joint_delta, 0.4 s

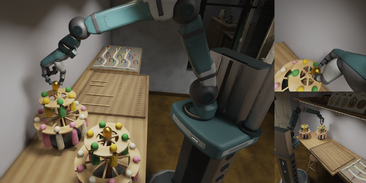R joints 25 18 91 34 0, 614 -240 303, 0 0 -100, 91 -42 0, 12, tips 16 28 124, 15 66 125, 7 45 62. Torso joints 648. Base. Camera 619 462 658, -40 -76 -51, -90 43 6

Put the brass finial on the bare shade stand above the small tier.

R500502505493500488t501513496i502488496m500500500 B500500500
